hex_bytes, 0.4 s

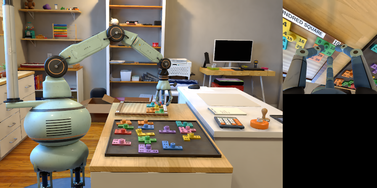R 146 401 1607, 2 100 -3, -1 -3 -100, 34, tips 0 -25 147, 21 13 147, -22 13 147. Base. Camera 1197, 0 21 98, 100 -2 0

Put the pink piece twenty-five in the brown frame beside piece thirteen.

996CA68367EF83E5F1C1E800800800800800800800800800800800800
